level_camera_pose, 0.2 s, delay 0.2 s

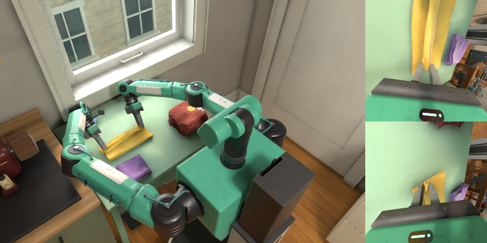R -212 1124 1002, 31 80 -51, 52 -60 -61, 18. L -377 1123 855, 50 76 -42, 48 -65 -59, 18. Base. Camera 1912, 0 74 67, 100 -1 0
R447781500531580449552440439018 L406781464550576458548435441018 B500500500

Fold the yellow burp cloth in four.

R443780506520588458558455432018 L401780469546580463551442437018
